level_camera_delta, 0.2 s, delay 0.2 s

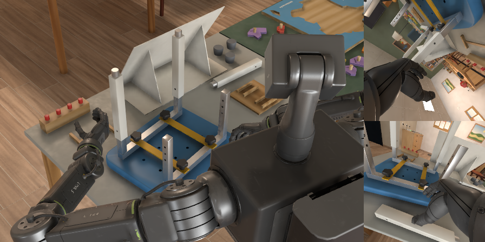R 187 1103 1131, -34 92 -20, -60 -5 80, 59, tips 12 3 105, 17 75 106, 3 75 105, -11 75 103, -23 76 91. L -258 963 1094, -59 -3 81, -81 -5 -59, 43, tips 12 -11 105, 17 -67 105, 3 -67 105, -10 -67 102, -24 -69 92. Base. Camera 1203, 1 66 75, 100 -1 0

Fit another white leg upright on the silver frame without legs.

R528547499500490492501t500500500i500500500m500500500r500500500l500501500 L500500500500500500501t500500500i500500500m500500500l500500500 B500500500
